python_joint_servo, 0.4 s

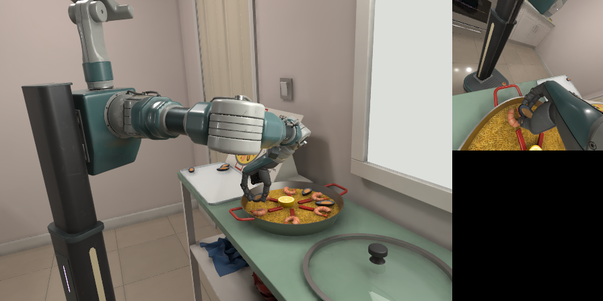R joints 79 103 -95 115 125 -78 -98, 275 -358 82, -1 2 -100, -18 98 2, 22, tips 15 26 125, 24 64 126, 6 64 126, -10 42 58, -22 41 52. Torso joints 700. Base. Camera -451 -848 475, 75 61 -27, 61 -79 -7
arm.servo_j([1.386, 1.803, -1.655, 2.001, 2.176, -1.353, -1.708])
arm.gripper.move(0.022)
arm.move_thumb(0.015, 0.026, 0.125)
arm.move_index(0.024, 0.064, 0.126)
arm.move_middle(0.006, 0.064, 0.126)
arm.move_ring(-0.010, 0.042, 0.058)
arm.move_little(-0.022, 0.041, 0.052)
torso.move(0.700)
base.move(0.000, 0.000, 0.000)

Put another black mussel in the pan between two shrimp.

arm.servo_j([1.423, 1.885, -1.730, 1.862, 2.179, -1.410, -1.855])
arm.gripper.move(0.008)
arm.move_thumb(0.016, 0.036, 0.123)
arm.move_index(0.023, 0.060, 0.125)
arm.move_middle(0.006, 0.059, 0.124)
arm.move_ring(-0.010, 0.042, 0.057)
arm.move_little(-0.021, 0.041, 0.052)
torso.move(0.703)
